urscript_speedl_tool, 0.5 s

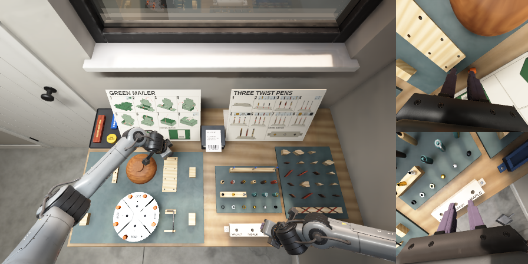R 280 833 -96, 0 100 0, 89 0 -46, 27. L -149 895 242, 12 99 9, -61 0 80, 27. Base. Head 0 69. Camera 1813, 0 93 36, 100 0 0

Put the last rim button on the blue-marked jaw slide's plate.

speedl(in_tool([0.000, 0.000, 0.000, 0.00, 0.00, 0.00]), a=5) # right
rq_move(181) # right
speedl(in_tool([-0.041, 0.059, 0.034, -0.06, 0.24, -0.64]), a=5) # left
rq_move(183) # left
set_base([0.000, 0.000, 0.000])
set_head([0.00, 0.00])
